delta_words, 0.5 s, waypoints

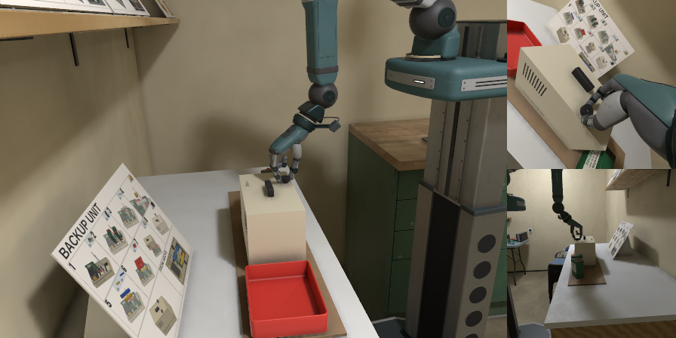R 66 401 1019, -1 100 2, -95 0 -31, 9, tips 12 31 124, 18 65 126, 7 44 69. Camera 587, -2 35 94, 100 5 0

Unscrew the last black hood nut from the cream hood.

R right 0 close 9t493512499i508488497m500500499
